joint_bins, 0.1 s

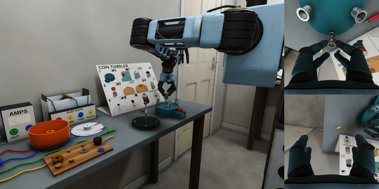R joints 108 63 -92 102 -79 102 131, 459 -297 273, 0 0 -100, 0 100 0, 112, tips 19 -66 131, 19 66 131, -19 66 131, -19 -66 131. L joints 94 9 -104 94 -98 59 123, 451 -97 106, 19 -27 -94, 81 58 0, 16, tips 18 16 131, 19 -16 131, -19 -14 130, -19 15 131. Torso joints 689. Base. Camera -21 740 321, 60 -77 -23, -79 -61 -1

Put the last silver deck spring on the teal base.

128 128 128 128 128 128 128 255 128 128 128 128 128 128 128 128 128 128 128 128 128 128 128 128 127 128 128 2 128 128 128 128 129 127 128 129 127 128 127 127 128 128 128 128
